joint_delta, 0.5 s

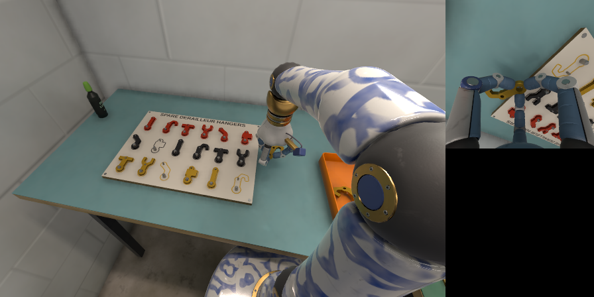R joints -4 -1 -1 114 -1 67 -85, 408 10 1040, 1 -1 -100, 4 100 -1, 17, tips 0 -17 131, 14 8 131, -15 8 131. Torso joints 486. Base. Camera 19 151 1509, 67 0 -74, -1 -100 0

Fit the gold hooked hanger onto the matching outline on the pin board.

R410413590617522477480485t500508495i490494492m512493492 B500500500
